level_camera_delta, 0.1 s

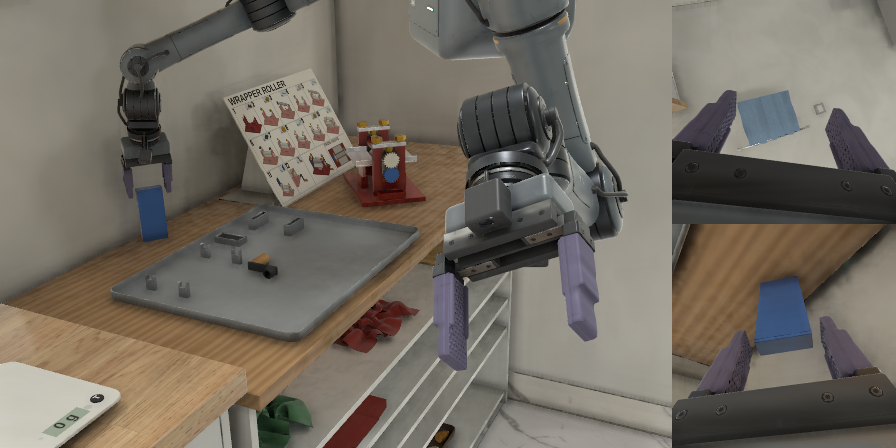R -432 527 1660, -11 96 26, -92 0 -39, 72. L 120 291 524, -11 54 -84, 81 -44 -39, 94. Base. Camera 1499, -1 35 94, 100 4 0

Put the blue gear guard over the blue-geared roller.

R500504500500500500500 L500500500 B500500500
